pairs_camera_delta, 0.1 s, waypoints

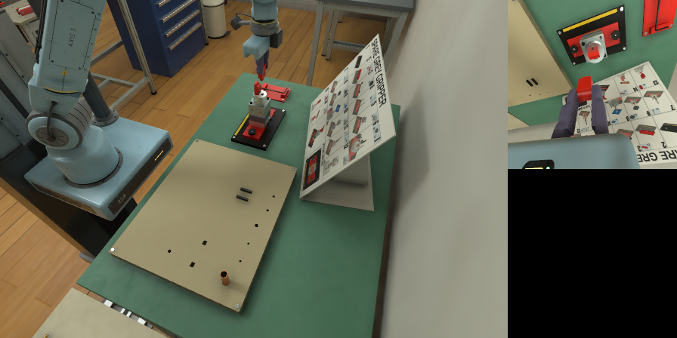R 27 -280 739, 2 64 77, 45 -69 56, 20. Base. Camera 602, -2 -64 -77

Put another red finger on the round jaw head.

position x=+8 y=+10 z=+45 rotation rx=+0.0 ry=-1.9 rz=-2.4 grip=-20 | base forward=+0 left=-1 turn_left=+0.0
